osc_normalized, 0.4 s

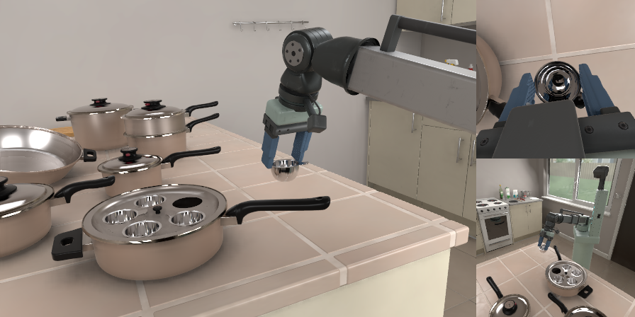R 466 784 1049, 27 29 -92, 74 -68 0, 61. Camera -192 602 1233, 89 38 -26, 38 -92 -6

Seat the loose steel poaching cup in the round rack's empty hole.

[-0.216, 0.346, 0.044, 0.003, 0.006, -0.448, -0.08]
